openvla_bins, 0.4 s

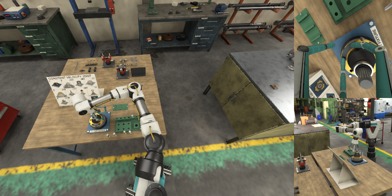R -390 148 979, 18 44 88, -79 60 -14, 52, tips 0 -33 200, 28 16 199, -28 16 199. Base. Head -76 56. Camera 984, 0 -55 -83

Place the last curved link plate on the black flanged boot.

161 92 148 128 94 93 80 128 127 128 129 129 128 127 128 128 128 128 128 128 128
